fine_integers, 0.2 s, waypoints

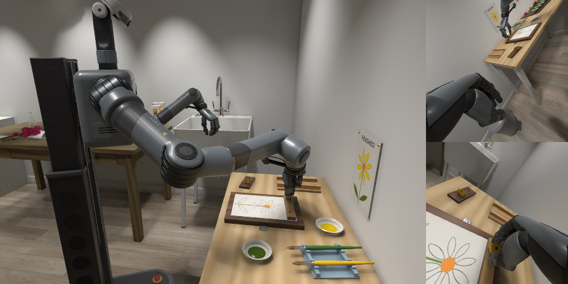R 634 -252 53, -1 1 -100, 59 80 0, 19, tips 16 29 123, 25 65 125, 6 64 124, -14 43 56. L 491 362 140, 0 -1 -100, -64 77 -1, 14, tips 16 -31 124, 25 -62 125, 6 -62 125, -14 -62 121. Base. Camera 176 -990 487, 23 93 -28, 97 -24 -2
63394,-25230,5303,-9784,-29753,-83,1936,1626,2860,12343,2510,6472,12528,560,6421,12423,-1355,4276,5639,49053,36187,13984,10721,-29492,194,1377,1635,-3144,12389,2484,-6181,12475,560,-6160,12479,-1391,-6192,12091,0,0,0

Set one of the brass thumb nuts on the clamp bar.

63418,-25300,5283,-12875,-28582,-133,478,1814,4140,12046,2410,5601,12278,560,5904,12231,-1336,4286,5641,49052,36184,13992,10723,-29495,190,1394,1643,-3153,12389,2437,-6180,12475,560,-6153,12481,-1431,-6247,12081,0,0,-4
